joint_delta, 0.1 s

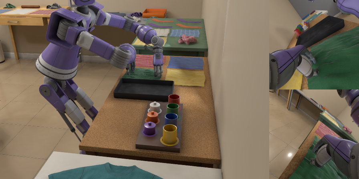R joints 94 13 -102 109 53 -45 16, 311 156 815, 0 2 -100, 1 100 2, 21, tips 15 31 124, 21 66 125, 4 67 126, -13 67 122. L joints 88 50 -82 90 103 -49 -55, 497 146 815, 1 -1 -100, -17 99 -2, 22, tips 16 -30 124, 21 -65 125, 4 -69 125, -12 -65 122. Torso joints 425. Base. Camera 669 -1558 1541, -17 88 -44, 98 17 -2

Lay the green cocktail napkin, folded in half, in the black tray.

R499501498498500501499508t499492502i500501500m500500500r500500500 L498499500498501501498487t500496499i500503500m500503500r500500500 B500500500
